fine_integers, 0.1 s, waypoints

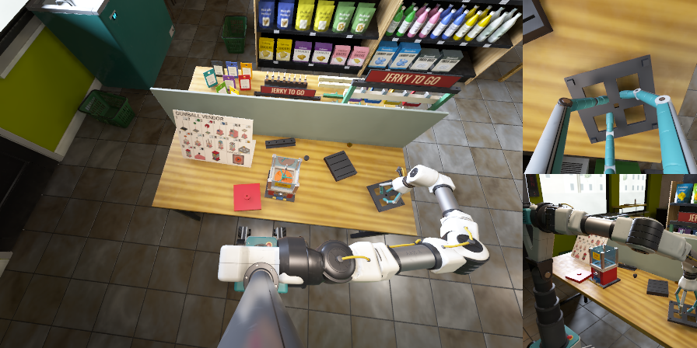R 376 -686 43, 0 0 -100, -47 -88 0, 28, tips 0 -8 198, 23 14 199, -23 14 199. Base. Camera 56 -11 1125, 36 2 -93, 3 -100 -1
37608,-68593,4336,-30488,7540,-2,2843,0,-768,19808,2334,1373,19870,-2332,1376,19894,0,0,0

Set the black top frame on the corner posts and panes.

37945,-67721,5406,-30565,7436,-22,1405,0,260,19430,875,540,19430,-874,530,19449,7,28,0
